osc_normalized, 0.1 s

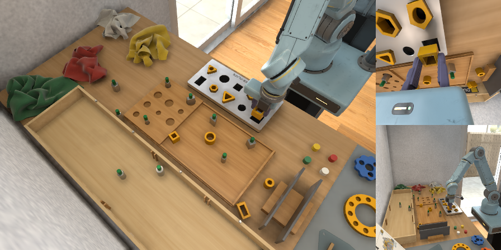R 461 29 74, 0 1 -100, -2 100 1, 33. Base. Camera 918 157 737, -35 -36 -87, -68 73 -3

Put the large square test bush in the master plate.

[-0.001, -0.001, -0.018, 0.000, 0.000, 0.000, 0.98, 0.000, 0.000, 0.000]
